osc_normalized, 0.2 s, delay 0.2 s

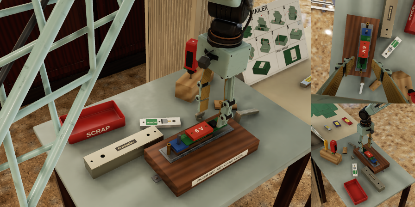R 792 387 133, -2 0 -100, -3 100 0, 73. Base. Camera 241 -161 778, 42 66 -63, 84 -54 0

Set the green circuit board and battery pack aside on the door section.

[0.002, 0.002, -0.024, 0.000, 0.000, 0.000, 0.17, 0.000, 0.000, 0.000]
